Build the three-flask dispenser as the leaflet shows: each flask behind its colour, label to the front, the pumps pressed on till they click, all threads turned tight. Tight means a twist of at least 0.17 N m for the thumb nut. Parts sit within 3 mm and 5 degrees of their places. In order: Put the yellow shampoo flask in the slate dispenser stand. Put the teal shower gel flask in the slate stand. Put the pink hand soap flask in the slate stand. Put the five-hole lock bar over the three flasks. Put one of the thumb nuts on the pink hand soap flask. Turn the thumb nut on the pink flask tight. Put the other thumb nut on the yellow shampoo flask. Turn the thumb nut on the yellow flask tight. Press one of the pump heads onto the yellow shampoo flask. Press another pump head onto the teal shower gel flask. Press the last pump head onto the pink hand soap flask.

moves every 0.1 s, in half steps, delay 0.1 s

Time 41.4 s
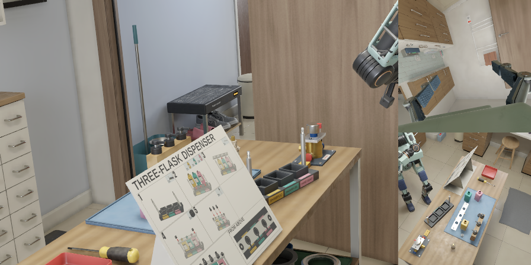C515 R642580656570520569430499571138e629501561

hold
R500494500
R500480500e501482498
R500464500e500464500
R500456500e501456498
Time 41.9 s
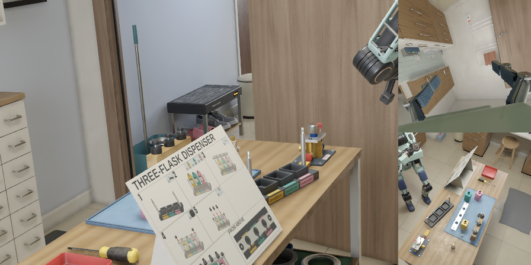C515 R642578656570519569430499571138e630500560

R500452500e503458495
R500456500e501458498
R500470500e495460509
R500486500e494474511
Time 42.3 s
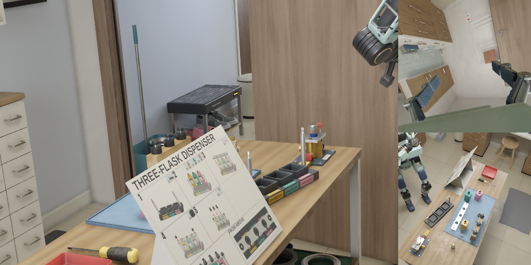C515 R642568656570520569430499571138e630491560

hold
R500500500
hold
hold
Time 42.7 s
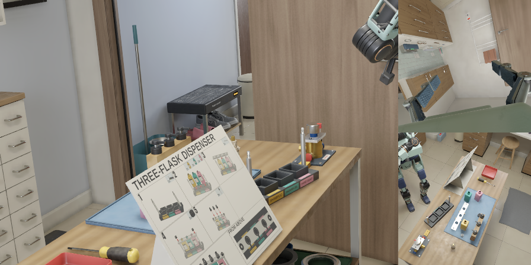C515 R642566656570520569430499571138e629487561

hold
B504498506
B510494519
B518489533
B526485546
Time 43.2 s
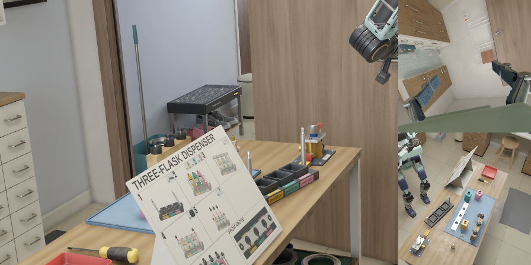C515 R637566659567519572427499568138e629487563

B532482557
B537480565
B539479569
B540479572
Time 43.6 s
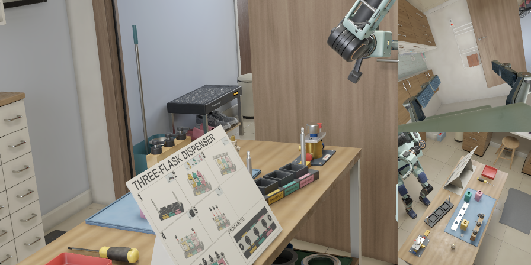C515 R616566674553519582416499554138e626487577

B540479571
B538479568
B535481562
B529484552
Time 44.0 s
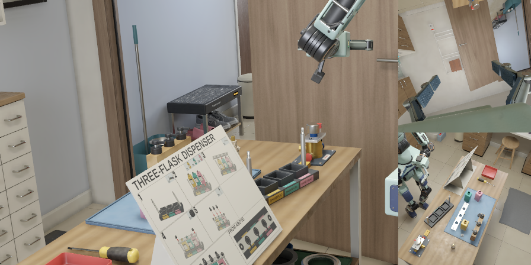C515 R588566686534520592406499535138e618487593

B522488540
B514492527
B507496513
hold
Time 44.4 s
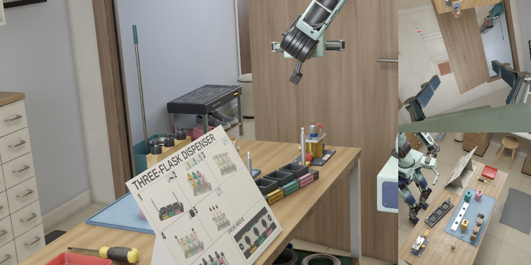C515 R573566690524520595403499525138e612487602

hold
hold
hold
hold
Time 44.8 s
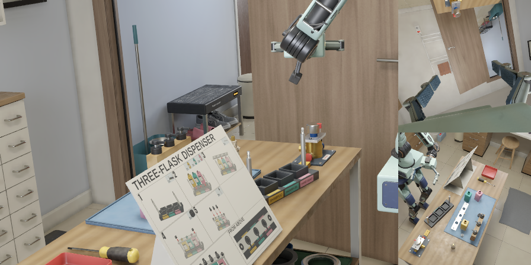C515 R573566690524519595403499525138e611487602

R490506506497506502460
R476514514490512503460
R459530524482520506460
R443546529474528511460
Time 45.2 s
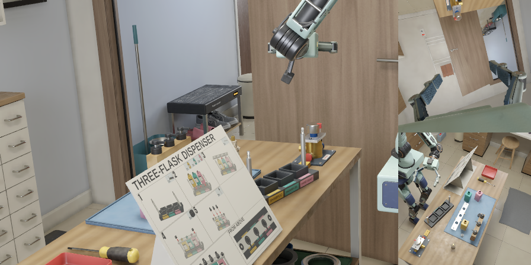C515 R569568692530525592405499531123e607488604

R428568531465532516460
R418584530458532520460
R414594528456528524462
R414596523455526526500
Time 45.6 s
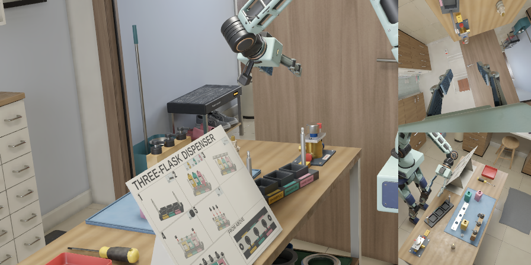C515 R553584698546552572416500554066e587495615

R412596520454524532500
R408594522452524537500
R406588525451524543500
R405582533451524547500
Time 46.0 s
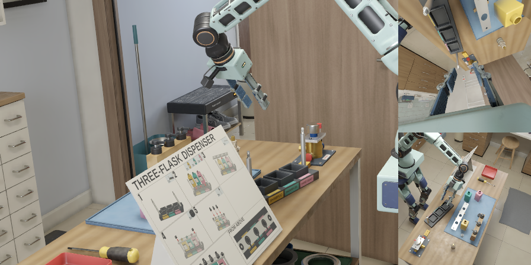C515 R535602702543580543427503568050e572507632

R404570543451526555500
R406556558452528561500
R417536579456530568500
R430518595463530571500
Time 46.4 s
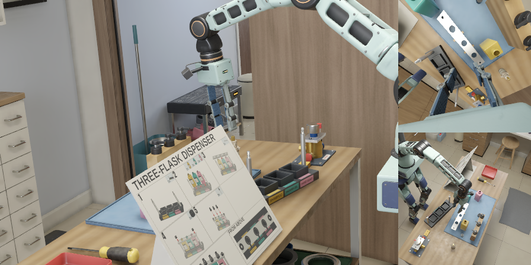C515 R511619713506600498443505582050e570526655

R457500597472528563500
R480490593480526553500
R493488571488518539500
R500490547494512525500
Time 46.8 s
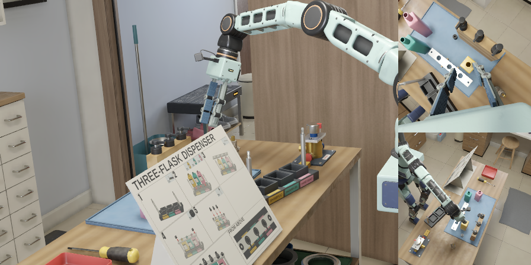C515 R503619733462591482459502591050e580547674

R500494523498506513500
hold
hold
R500500500
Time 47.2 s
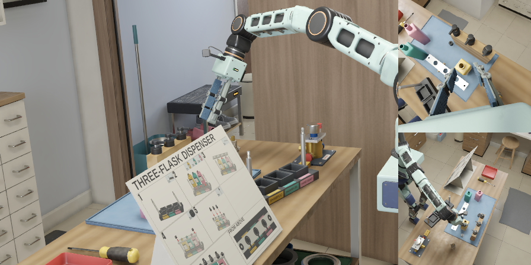C515 R502618738454587481462500593050e583552678

R500502500502502499500
R498504492502512499500
R495506484500524500500
R494516478500536500500
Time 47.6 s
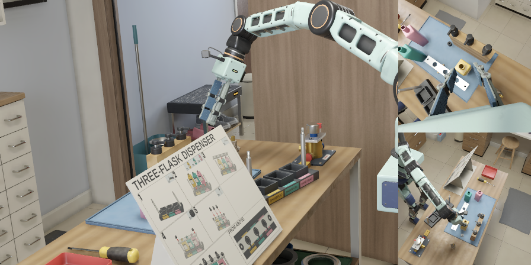C515 R502619737454587485468500595050e585547677

R492528475500542500500
R490536478502532499500
R488538488502518499500
R486540496
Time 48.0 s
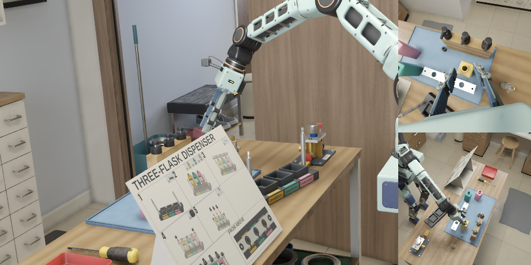C515 R500625732452587497494499600050e589534672

R486536499
R488526500
R493516500
hold
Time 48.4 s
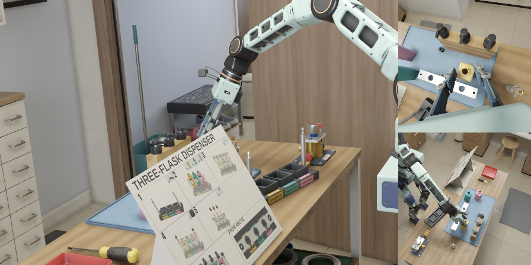C515 R498632732452587498495500600050e586537673

R500502500
hold
hold
R500500500500500500460
R500500500500500500460
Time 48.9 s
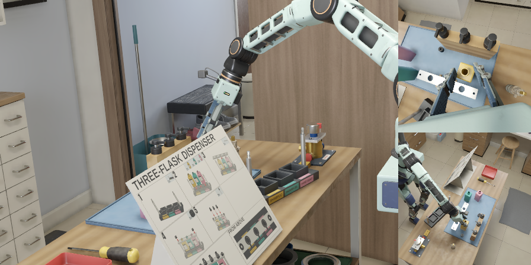C515 R497633732452587498495499600050e586537673

R500500500500500500460
R500500500500500500460
hold
hold
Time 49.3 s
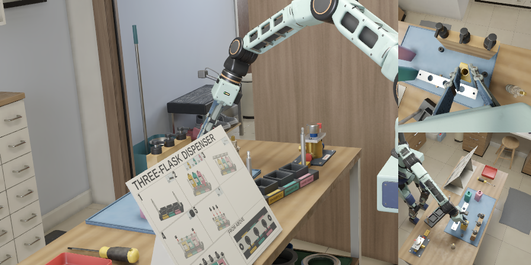C515 R497633732452587498495499600023e586537673

hold
hold
R500498500
R500492500
R501484497500504500500
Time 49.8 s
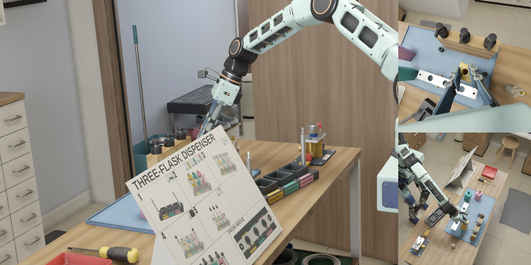C515 R497633732452587498495499600023e586537673

R505472492500516500500
R511464484500532500500
R519462470500556500500
R526466461499576498500
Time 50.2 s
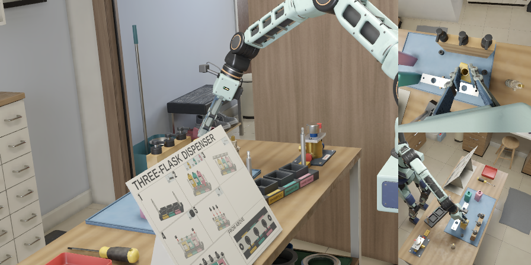C515 R499627730451587504508499600023e587529668

R529468459499580498500
R528470465499578498500
R529472467501576497500
R526472466501574497500
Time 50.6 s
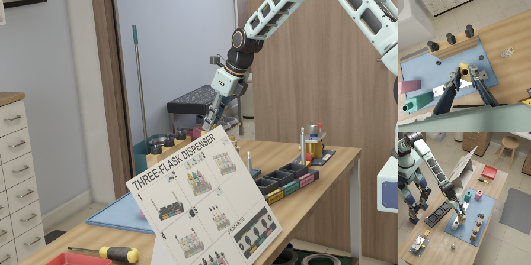C515 R505620722462587530562500578023e580511646

R525472467501574497500
R527472468501576497500
R530470464501578497500
R529468459501582497500
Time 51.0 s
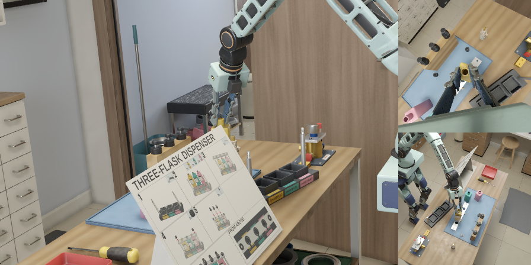C515 R512614715484588545595501532023e566508621

R531466458502590496500
R534466455502592496500
R535464454501594497500
R535466454501594497500
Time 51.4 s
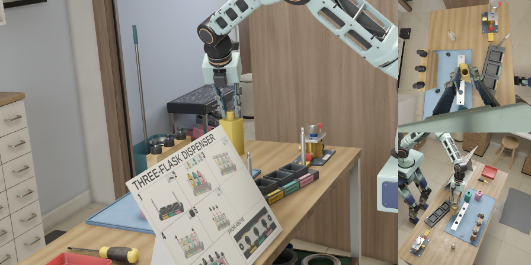C515 R519607705515588545595501468023e554516605

R534468452500592496500
R533468450498592497500
R534468452499592498500
R534468455499590498500
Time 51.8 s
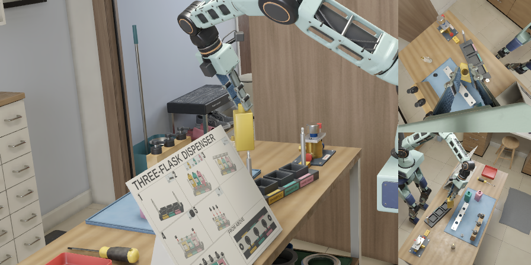C515 R527600695541588524551500414023e546525606

R531470454499586498500
R524476462496568498500
R517482474496546498500
R510490485499526498500
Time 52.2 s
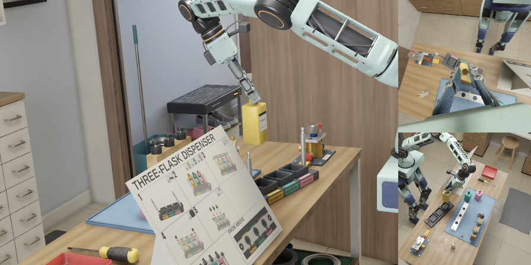C515 R533593686547588496492500400023e545528614

hold
hold
hold
R500514500
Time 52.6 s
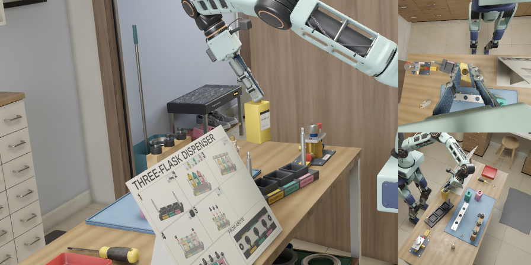C515 R534592684547588490480499402023e545528615

R502530499
R502554499
R503574501498500501500
R503584501498498501500
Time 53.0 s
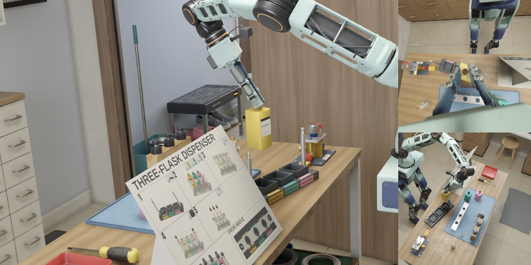C515 R535599684547587490480499402023e544530615

R505582501
R503560501
R500536500
R501516502
